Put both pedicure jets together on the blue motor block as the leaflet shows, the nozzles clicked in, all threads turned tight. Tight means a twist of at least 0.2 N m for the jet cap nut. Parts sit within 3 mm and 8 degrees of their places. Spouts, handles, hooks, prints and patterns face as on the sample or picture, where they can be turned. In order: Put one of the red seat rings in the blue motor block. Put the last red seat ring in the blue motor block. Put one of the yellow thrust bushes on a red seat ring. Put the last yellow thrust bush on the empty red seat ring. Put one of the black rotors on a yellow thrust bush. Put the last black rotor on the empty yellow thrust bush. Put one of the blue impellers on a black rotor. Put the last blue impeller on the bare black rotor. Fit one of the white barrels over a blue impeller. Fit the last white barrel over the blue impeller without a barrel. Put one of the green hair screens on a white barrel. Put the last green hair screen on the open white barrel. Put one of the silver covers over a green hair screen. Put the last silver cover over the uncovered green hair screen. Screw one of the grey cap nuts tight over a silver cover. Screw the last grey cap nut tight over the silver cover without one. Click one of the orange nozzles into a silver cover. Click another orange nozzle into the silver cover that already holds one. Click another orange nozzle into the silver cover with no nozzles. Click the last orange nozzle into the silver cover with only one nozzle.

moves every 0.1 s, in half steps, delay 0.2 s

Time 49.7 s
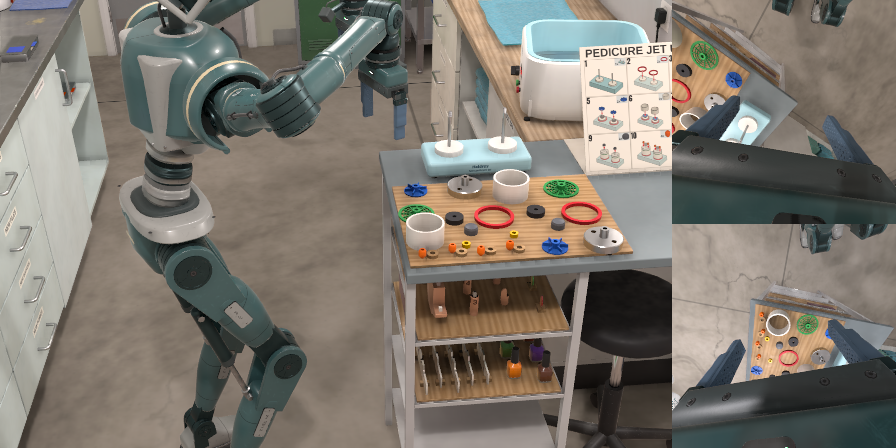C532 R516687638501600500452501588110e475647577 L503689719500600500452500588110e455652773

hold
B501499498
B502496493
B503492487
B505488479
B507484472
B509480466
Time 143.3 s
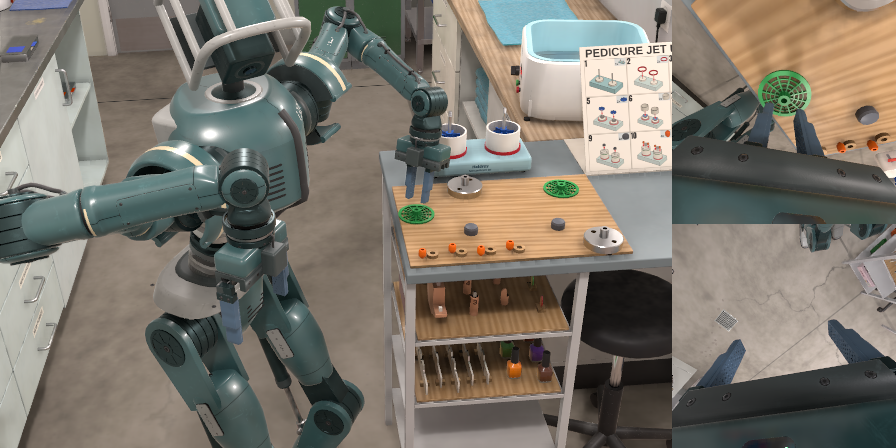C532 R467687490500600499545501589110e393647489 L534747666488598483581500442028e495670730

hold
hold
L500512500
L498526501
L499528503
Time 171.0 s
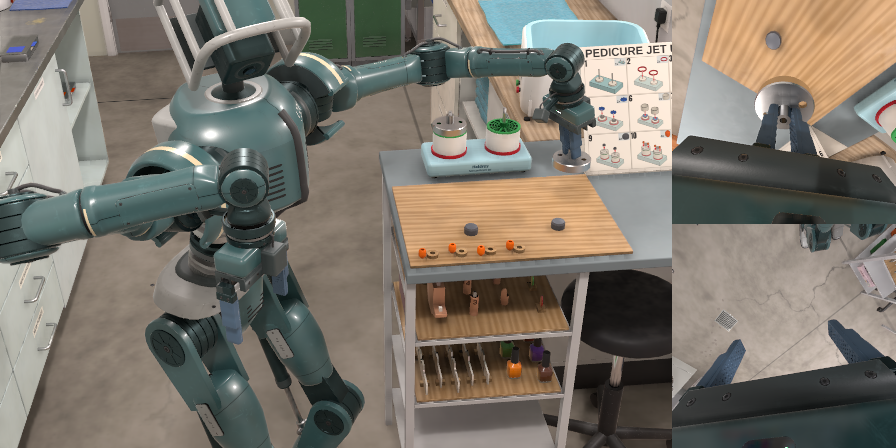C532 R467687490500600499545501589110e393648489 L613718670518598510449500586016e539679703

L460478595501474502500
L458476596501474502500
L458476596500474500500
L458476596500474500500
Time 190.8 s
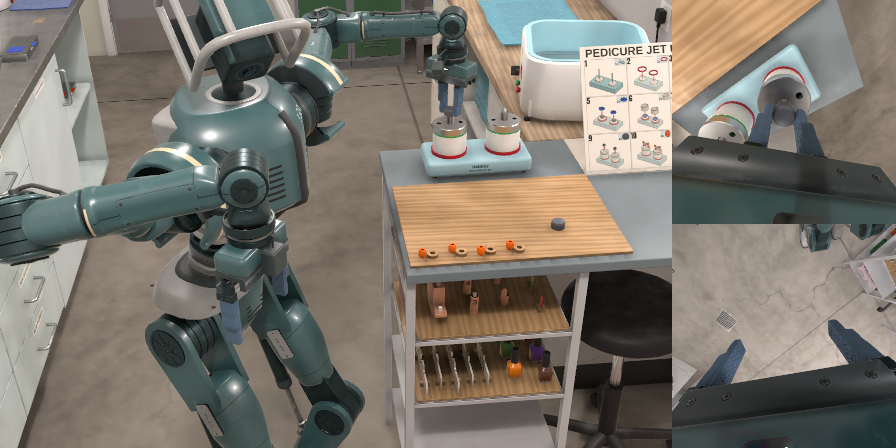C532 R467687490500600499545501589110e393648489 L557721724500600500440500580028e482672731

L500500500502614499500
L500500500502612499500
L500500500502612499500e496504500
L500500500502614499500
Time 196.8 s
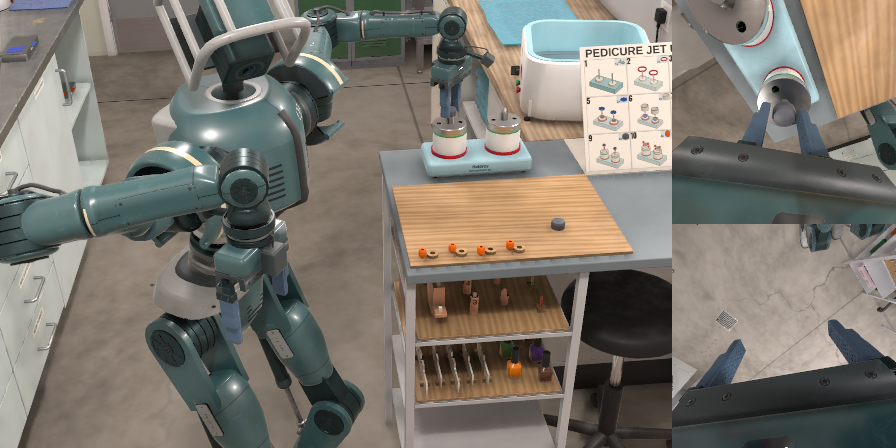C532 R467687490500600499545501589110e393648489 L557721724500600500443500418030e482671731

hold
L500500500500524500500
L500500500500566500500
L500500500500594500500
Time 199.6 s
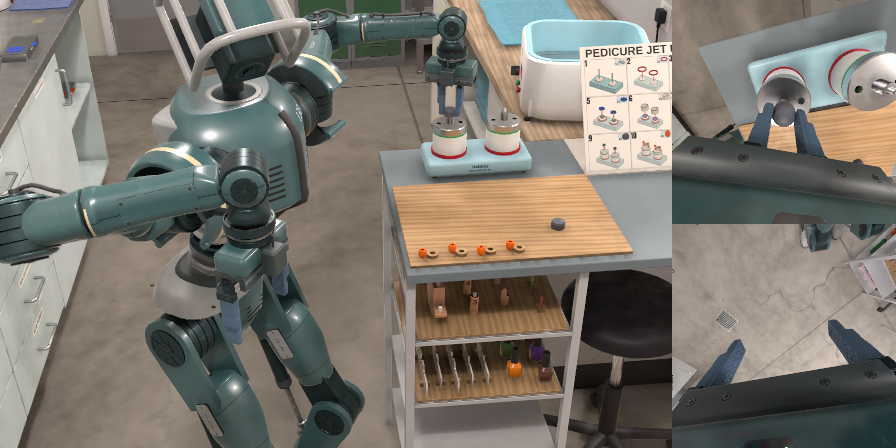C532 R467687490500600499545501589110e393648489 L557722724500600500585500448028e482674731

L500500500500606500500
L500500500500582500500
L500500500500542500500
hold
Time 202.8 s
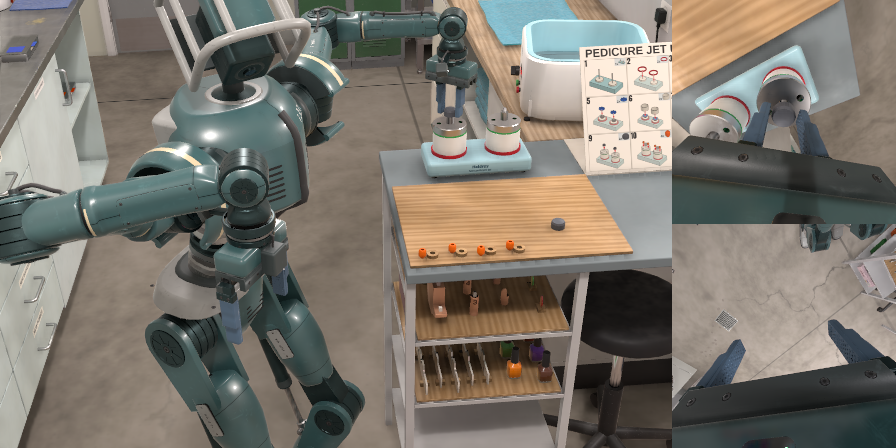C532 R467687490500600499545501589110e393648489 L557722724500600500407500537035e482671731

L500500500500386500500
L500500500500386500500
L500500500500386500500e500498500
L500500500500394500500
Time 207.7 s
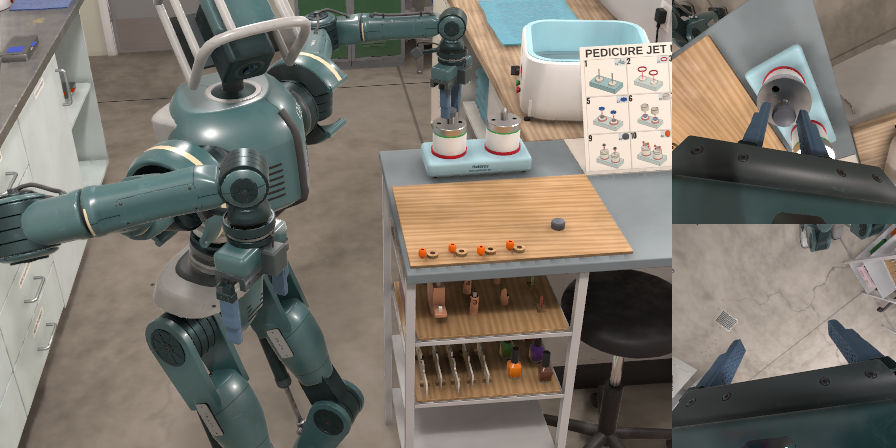C532 R467687490500600499545501589110e393647489 L557722724501600500558500582036e482673731

L527454460500482500503
L544470438500470500500
L552492428500466500500
L554508424500464500500
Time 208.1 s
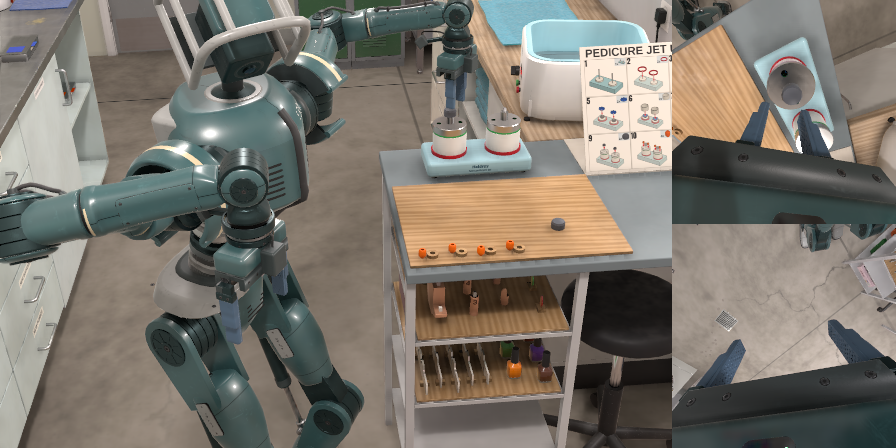C532 R467687490500600499545501589110e393647489 L560713718500600500551500586039e486672731

L554516424500464500500
L554518424500464500500
L556520423500462500500
L554520424500462500500
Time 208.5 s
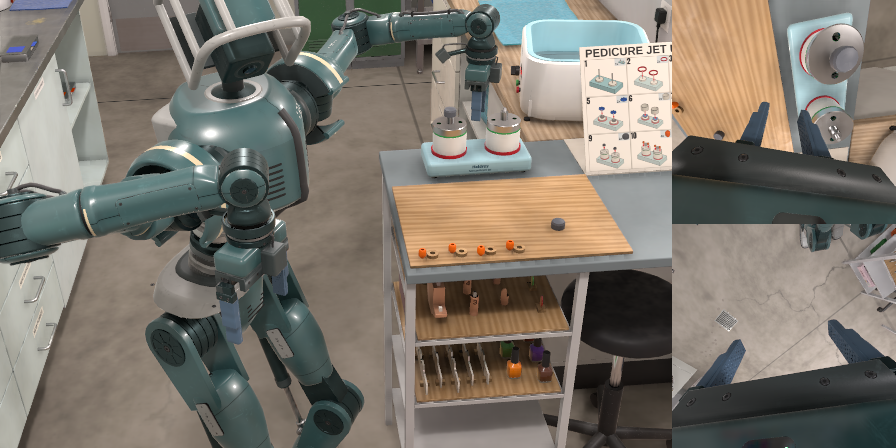C532 R467687490500600499545501589110e393647489 L573715700500600500524500597039e505673727

L554520424500462500500
L553520425499464498500
L553520425499464498500
L554518424500464500500
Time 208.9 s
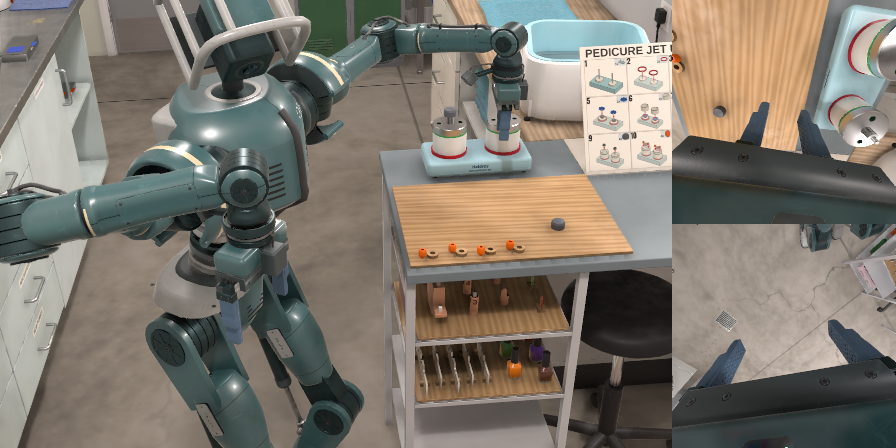C532 R467687490500600499545501589110e393647489 L585719684500600500496500600039e521676720

L554520424500464500500e567510449
L553524425499464498500
L553526425499462498500
L549538430500462500500
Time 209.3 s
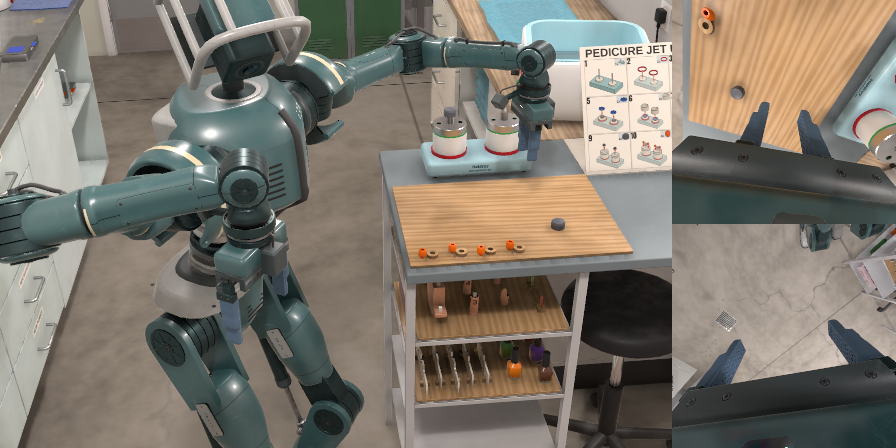C532 R467687490500600499545501589110e393647489 L595723670499600500473500596039e531678712

L546550437502464499500
L539564445502464499500
L530574458499464498500
L519572474499472498500
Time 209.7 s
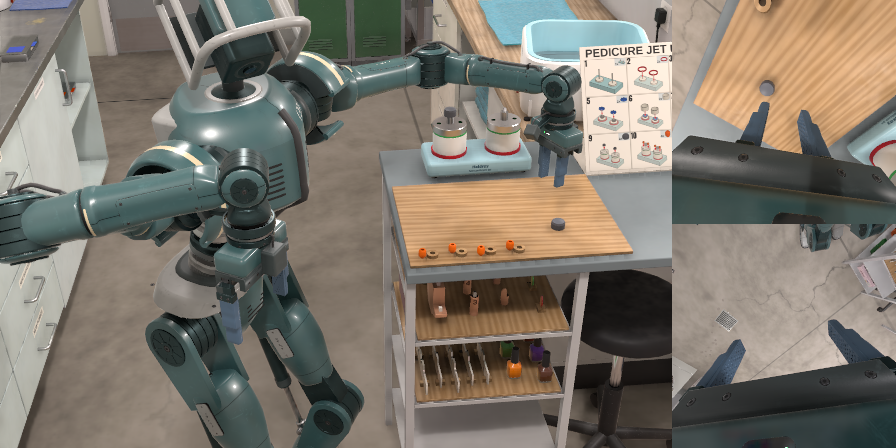C532 R467687490500600499545501589110e393647489 L606734653499600500445499584039e544683696

L509560488499484498500
L502538496500492500500
hold
hold
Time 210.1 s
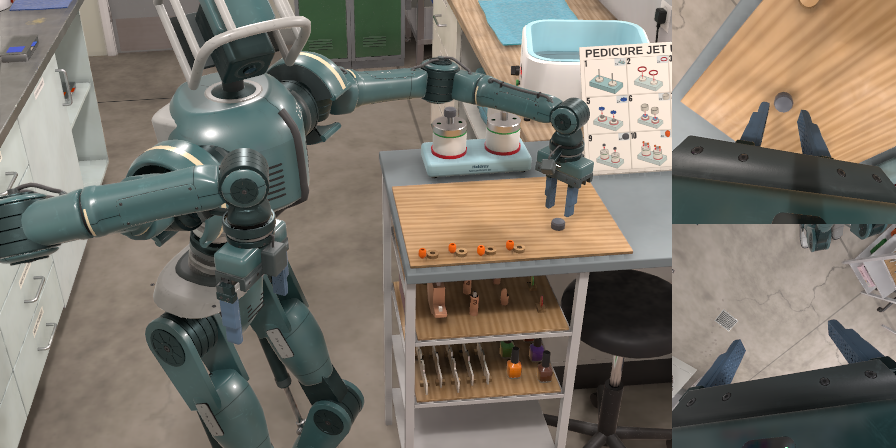C532 R467687490500600499545501589110e393647489 L608746650500600500433500575039e546688691

hold
hold
L501518502e500498500
L501536502
L500538500
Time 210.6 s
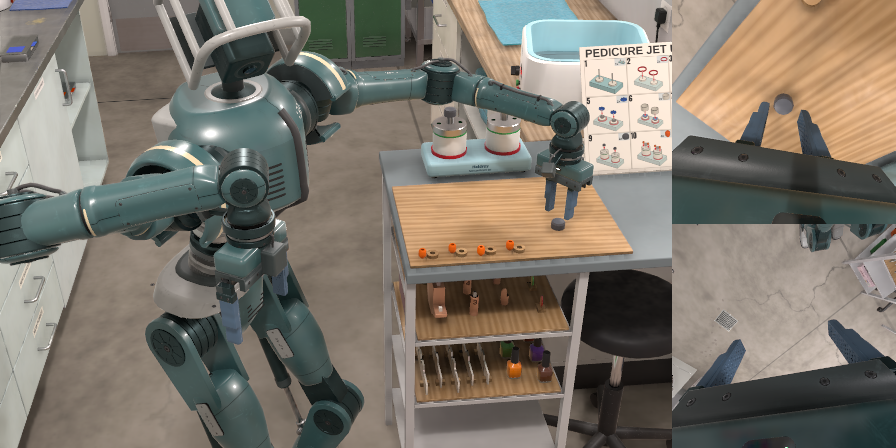C532 R467687490500600499545501589110e393647489 L608747650500600500433500575039e546688691

L500530500
L500516500
L500506500
hold
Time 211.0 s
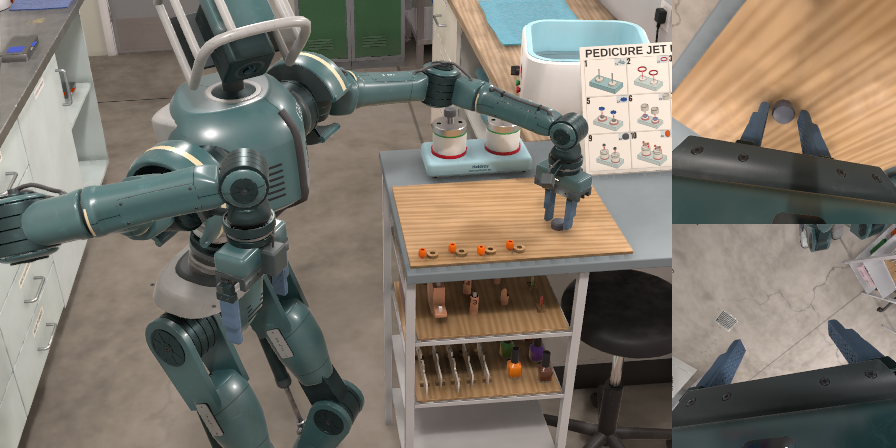C532 R467687490500600499545501589110e393647489 L608754650500600500433500575039e546689691

L500500500499500498480
hold
L500500500500500500500
hold
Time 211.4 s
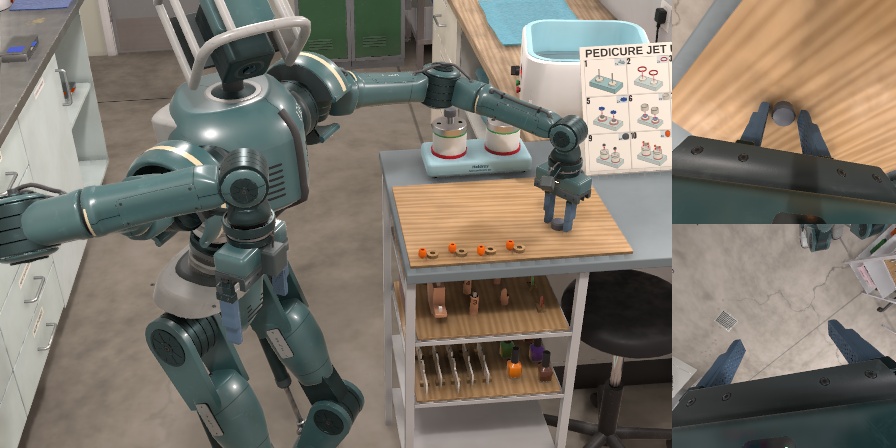C532 R467687490500600499545501589110e393647489 L608754650500600500433500575035e546690691

hold
hold
L500482500
L499460503500498500500
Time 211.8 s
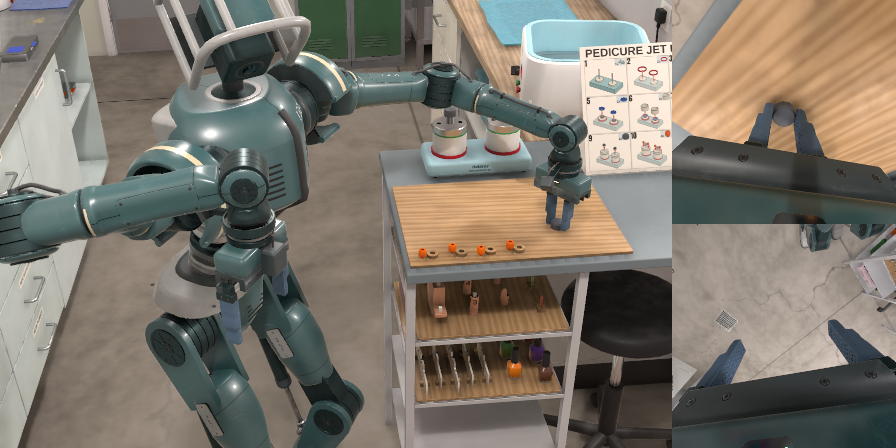C532 R467687490500600499545501589110e393647489 L608754650500600500433500575028e546690691

L499436510500486500500
L494422520500472500500
L490416537500464500500
L487422551500464500500
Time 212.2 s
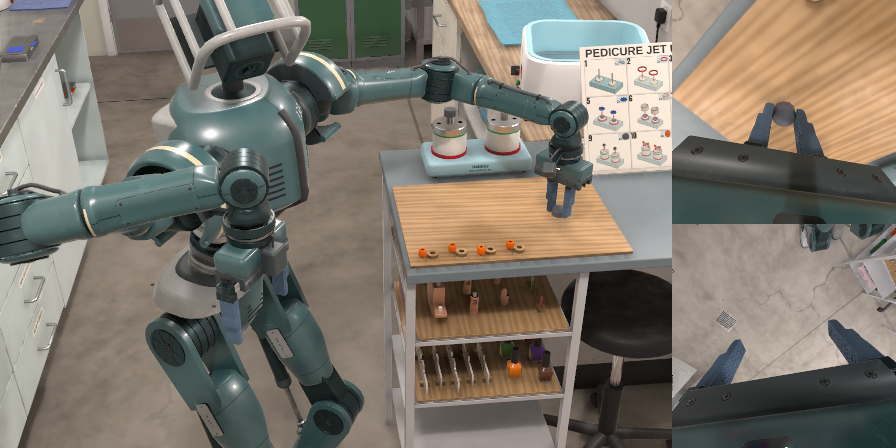C532 R467687490500600499545501589110e393647489 L608742652500600500426500567028e545686694

L483436564501464502500
L481448575501464502500
L479458584500464500500
L478464586500464500500
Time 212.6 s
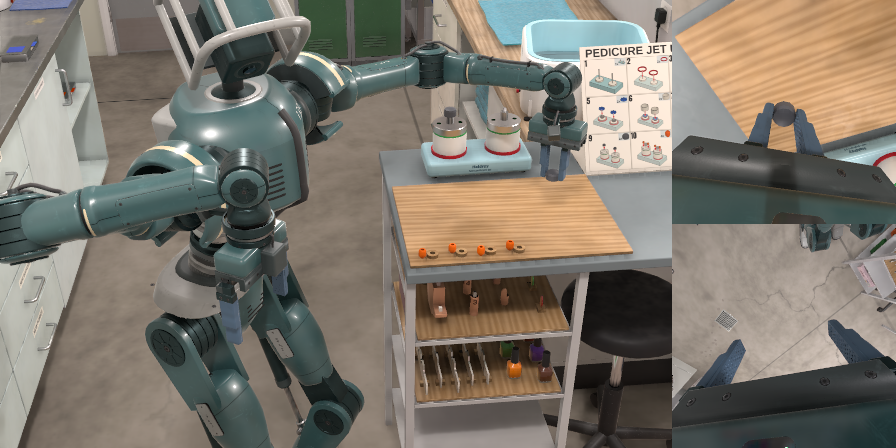C532 R467687490500600499545501589110e393647489 L605728665500600500411500545028e540681702

L477470589500464500500
L477474589500464500500
L476474590501462502500
L477474589501462502500
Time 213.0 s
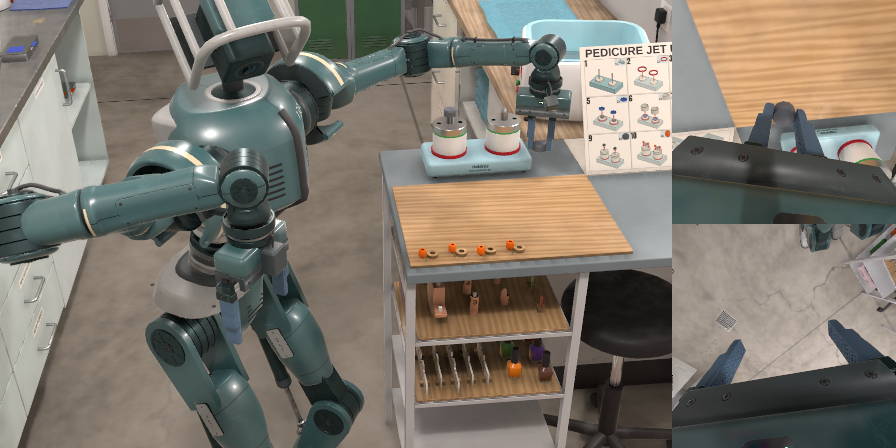C532 R467687490500600499545501589110e393647489 L600721684501600500402501520028e531678712

L477474589500464500500
L476474587500466500500
L476474590500464500500
L477474589500464500500
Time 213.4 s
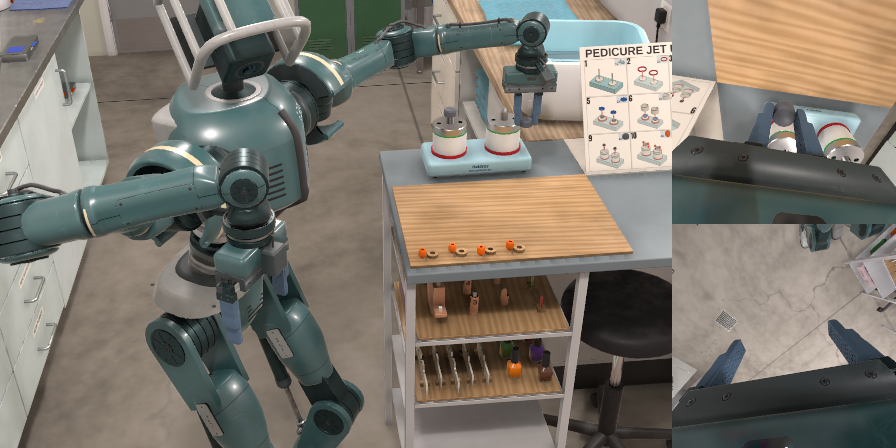C532 R467687490500600499545501589110e393647489 L595715703500600500400500493028e523676718

L478478586502466499500
L479482581503468501500
L484494562500478500500
L491504539500490500500
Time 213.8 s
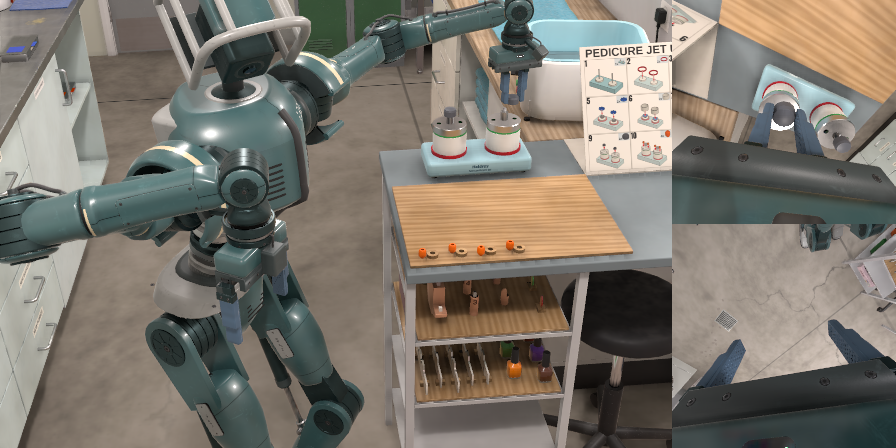C532 R467687490500600499545501589110e393647489 L590711722500600500405500468028e518675721

L494506518
hold
hold
L502500499
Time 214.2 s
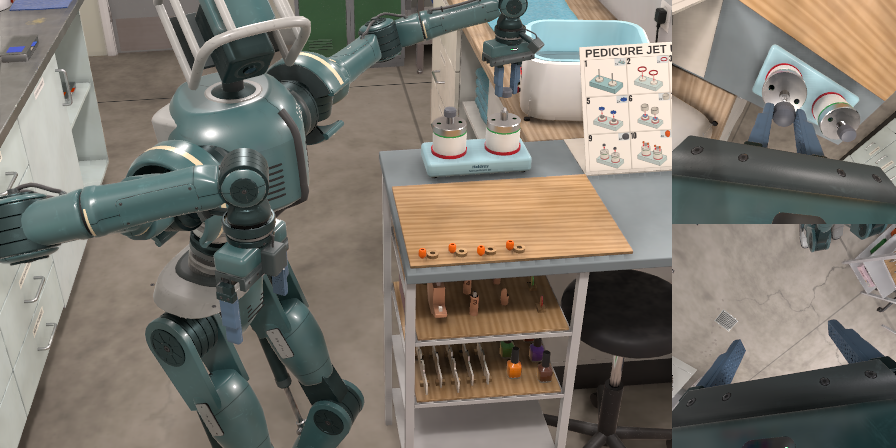C532 R467687490500600499545501589110e393647489 L589711727500600500407500464028e516675722

L502504499
L500518500
L499532498
L499532498
L500524500
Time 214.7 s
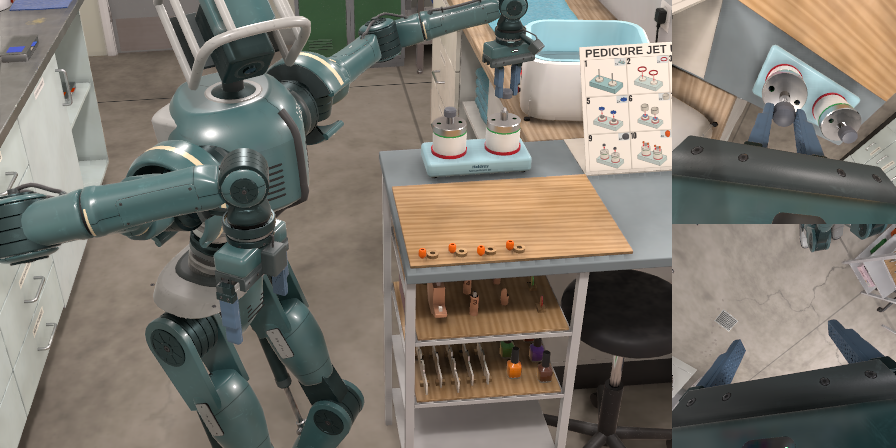C532 R467687490500600499545501589110e393647489 L589714727500600500407500464028e516675723

L500518500
L500518500
L500516500
L500514500500506500500
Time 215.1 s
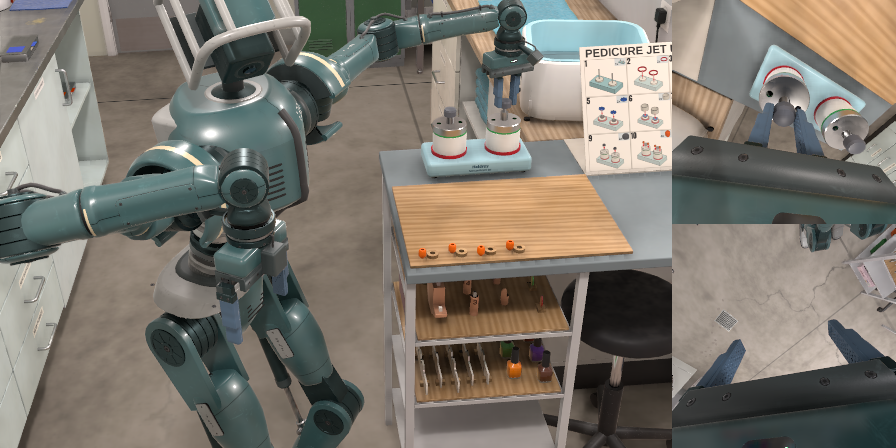C532 R467687490500600499545501589110e393647489 L589719726500600500407500464028e515675723

L500508500500542500500
L500506500500584500500
L500506500500604500500
L500506500500606500500
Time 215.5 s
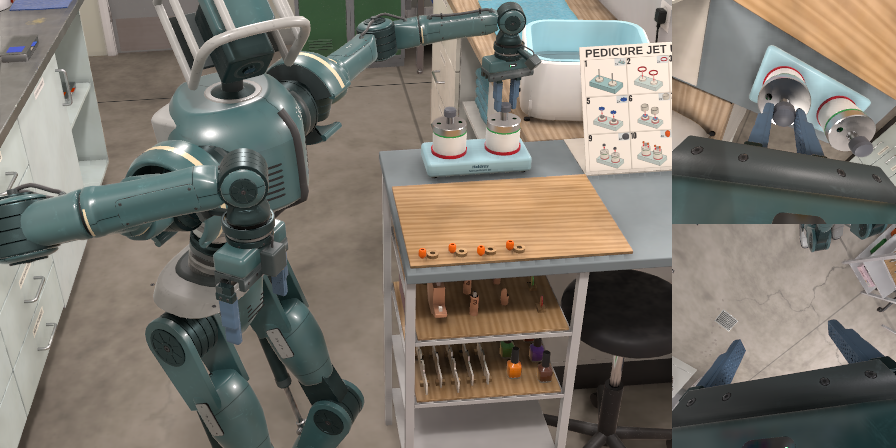C532 R467687490500600499545501589110e393647489 L589720727501600500401501483028e515674723

L500506500500606500500
L500506500500608500500
L500506500500608500500
L500506500500608500500
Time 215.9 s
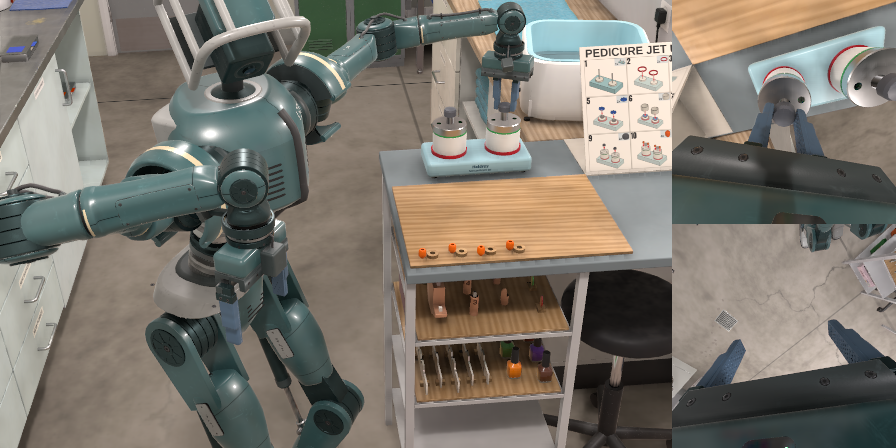C532 R467687490500600499545501589110e393647489 L589720727501600500418501557028e515674723

L500506500500608500500
L500506500500608500500
L500506500500608500500
L500506500500608500500
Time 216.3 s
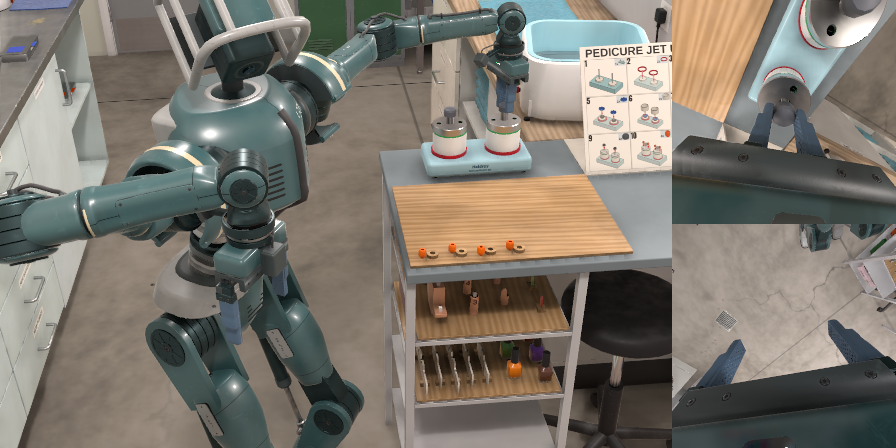C532 R467687490500600499545501589110e393647489 L589720727500600500472500596028e515674723

L500506500500608500500
L500506500500608500500
L500506500500608500500e501504502
L500506500500608500500
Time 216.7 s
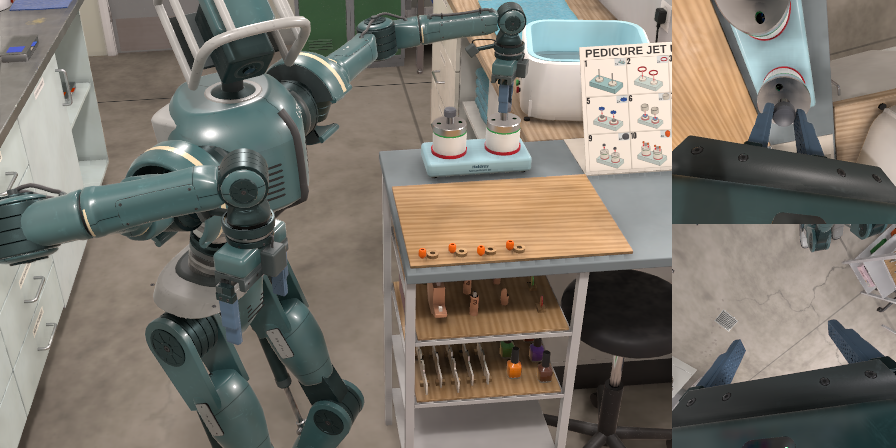C532 R467687490500600499545501589110e393647489 L589721727500600500556500583028e515674723

L500506500500608500500
L500506500500608500500
L500506500500608500500
L500506500500608500500
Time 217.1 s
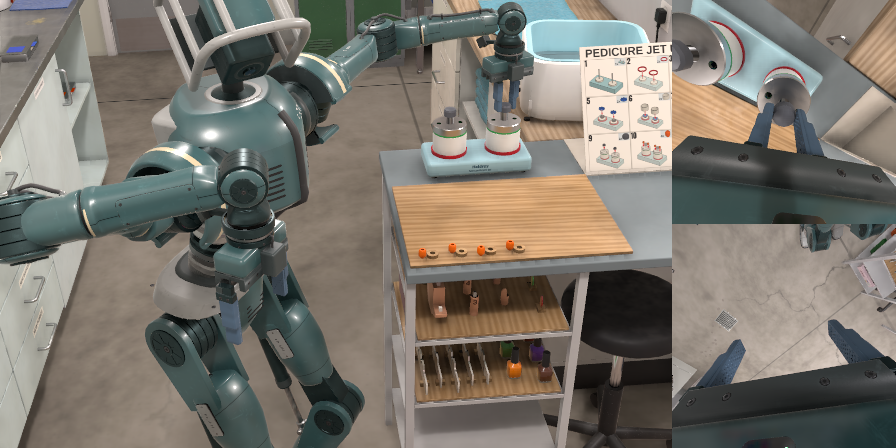C532 R467687490500600499545501589110e393648489 L589721727500600500596500529028e515675723

L500506500500608500500
L500506500500608500500
L500506500500608500500
L500506500500600500500
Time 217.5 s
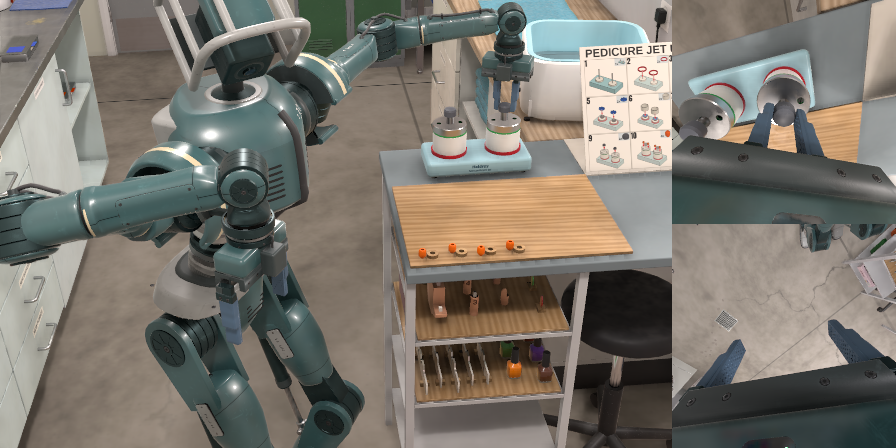C532 R467687490500600499545501589110e393648489 L589721727500600500584500445028e515674723

L500506500500566500500
hold
hold
hold
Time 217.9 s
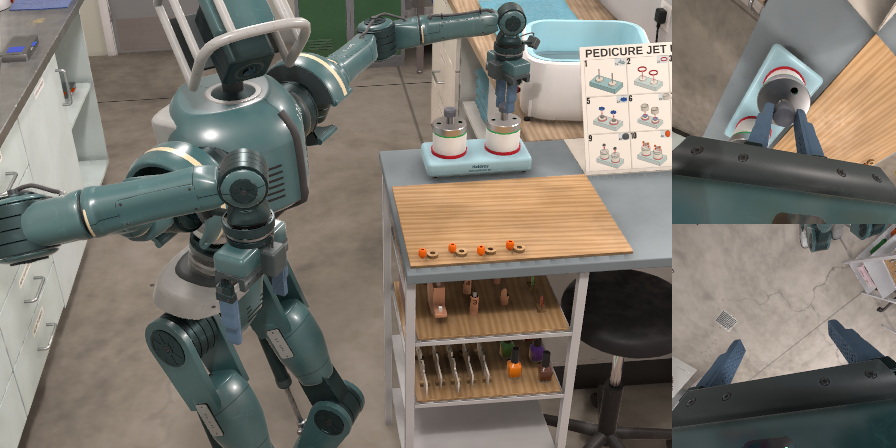C532 R467687490500600499545501589110e393648489 L589721727500600500541500409028e515674723

L500500500
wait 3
L500500500500500500510
L500500500500500500508
hold
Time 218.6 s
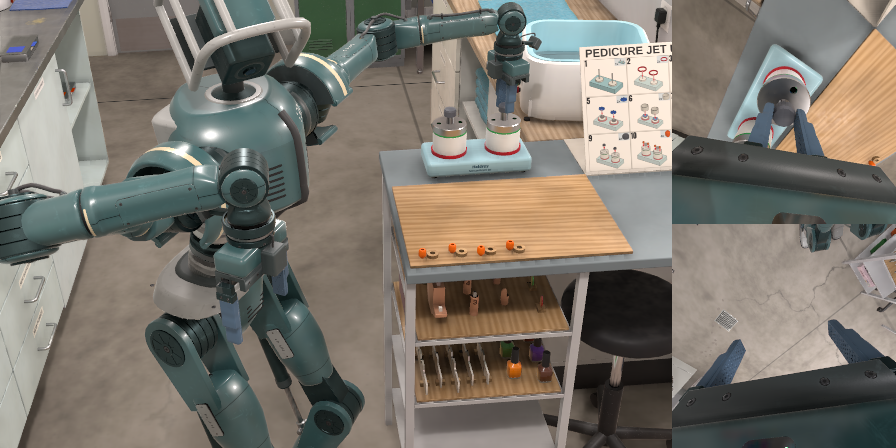C532 R467687490500600499545501589110e393648489 L589721727500600500540500409029e515674723

hold
L500502500500484500500
L500504500500440500500
L500504500500404500500
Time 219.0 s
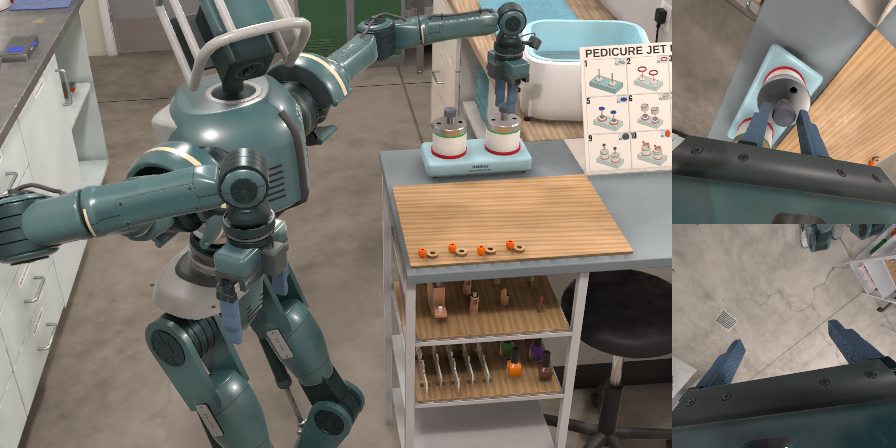C532 R467687490500600499545501589110e393648489 L589721727500600500541500409036e515674723

L500502500500388500500
L500500500500388500500
L500500500500386500500
L500500500500386500500
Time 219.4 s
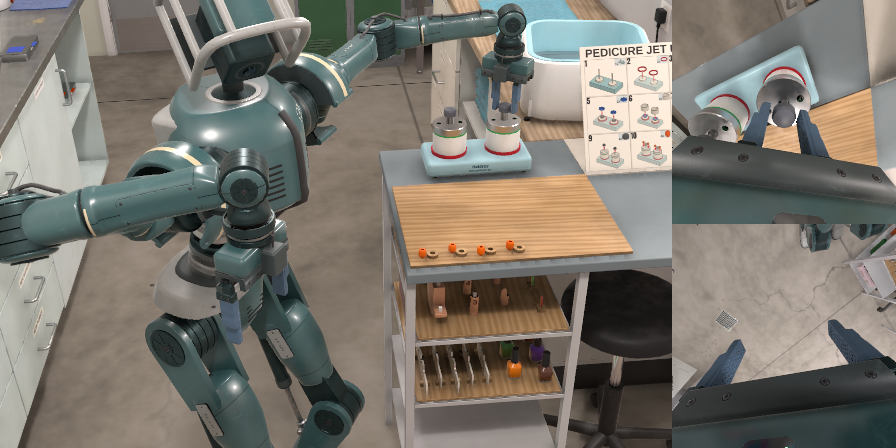C532 R467687490500600499545501589110e393648489 L589721727500600500594500465036e515674723

L500500500500386500500
L500500500500386500500
L500500500500386500500
L500500500500386500500
